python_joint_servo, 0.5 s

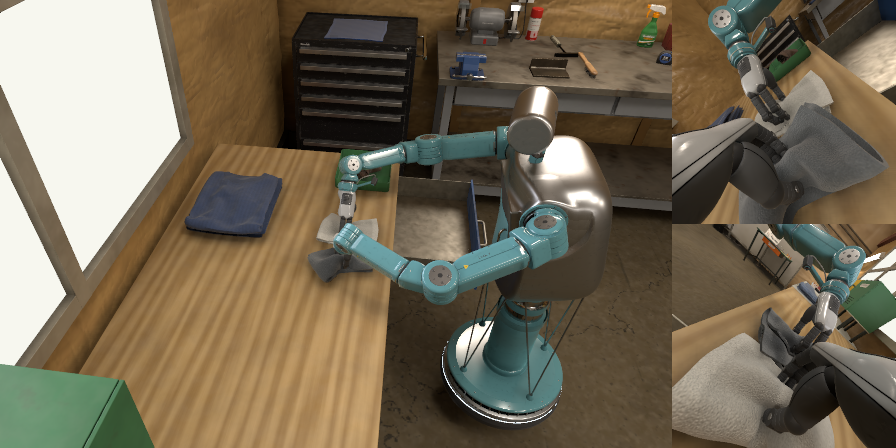R joints 91 4 -76 34 109 -68 -66, 642 -12 846, 0 5 -100, 6 100 5, 40, tips 15 19 124, 21 75 126, 4 73 125. L joints 82 29 -67 65 94 -62 -42, 638 130 844, 2 -4 -100, -37 93 -5, 32, tips 16 -23 124, 21 -70 125, 4 -72 124. Torso joints 213. Base. Camera 498 1307 1979, 11 -76 -64, -99 -14 1
right.servo_j([1.581, 0.077, -1.326, 0.594, 1.894, -1.188, -1.150])
right.gripper.move(0.040)
right.move_thumb(0.015, 0.019, 0.124)
right.move_index(0.021, 0.075, 0.126)
right.move_middle(0.004, 0.073, 0.125)
left.servo_j([1.433, 0.509, -1.169, 1.137, 1.640, -1.088, -0.729])
left.gripper.move(0.032)
left.move_thumb(0.016, -0.023, 0.124)
left.move_index(0.021, -0.070, 0.125)
left.move_middle(0.004, -0.072, 0.124)
torso.move(0.213)
base.move(0.000, 0.000, 0.000)

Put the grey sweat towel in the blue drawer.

right.servo_j([1.580, 0.056, -1.324, 0.563, 1.892, -1.190, -1.161])
right.gripper.move(0.000)
right.move_thumb(0.019, 0.061, 0.109)
right.move_index(0.020, 0.047, 0.117)
right.move_middle(0.005, 0.059, 0.121)
left.servo_j([1.433, 0.492, -1.173, 1.120, 1.635, -1.088, -0.731])
left.gripper.move(0.000)
left.move_thumb(0.019, -0.056, 0.113)
left.move_index(0.021, -0.050, 0.119)
left.move_middle(0.004, -0.062, 0.122)
